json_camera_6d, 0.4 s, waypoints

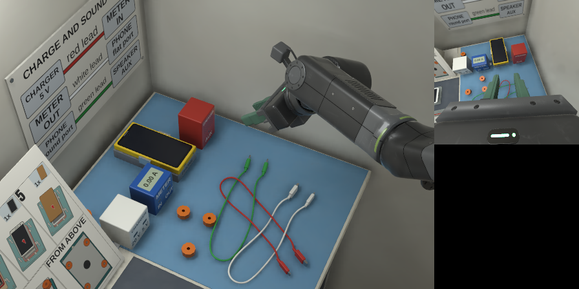R 70 -58 1193, -57 18 80, 57 -62 54, 30. Camera 1089, 0 -66 -75
{"arm": {"position": [0.070, -0.058, 1.193], "rotation": [-0.590, -0.768, -0.250, 0.571, -0.616, 0.544], "gripper": 0.030}}

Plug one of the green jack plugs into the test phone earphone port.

{"arm": {"position": [0.070, -0.009, 1.248], "rotation": [-0.588, -0.770, -0.248, 0.574, -0.613, 0.542], "gripper": 0.030}}
